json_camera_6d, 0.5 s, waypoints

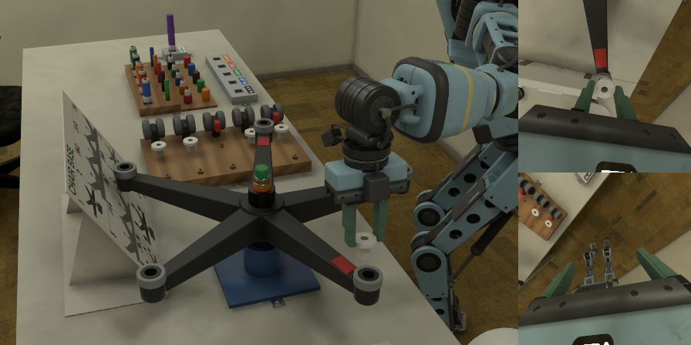R 223 -624 1713, 0 86 52, 24 -50 83, 110. L 160 95 988, 5 91 41, 96 -16 25, 36. Base. Camera 803, 0 -86 -52
{"right": {"position": [0.223, -0.624, 1.713], "rotation": [-0.970, -0.124, 0.209, 0.243, -0.501, 0.830], "gripper": 0.110}, "left": {"position": [0.160, 0.095, 0.988], "rotation": [-0.289, -0.383, 0.877, 0.956, -0.161, 0.245], "gripper": 0.036}, "base": [0.000, 0.000, 0.000]}

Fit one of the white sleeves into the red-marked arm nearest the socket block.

{"right": {"position": [0.223, -0.624, 1.713], "rotation": [-0.970, -0.123, 0.211, 0.244, -0.500, 0.831], "gripper": 0.110}, "left": {"position": [0.162, 0.099, 0.984], "rotation": [-0.289, -0.379, 0.879, 0.956, -0.160, 0.246], "gripper": 0.030}, "base": [0.000, 0.000, 0.000]}
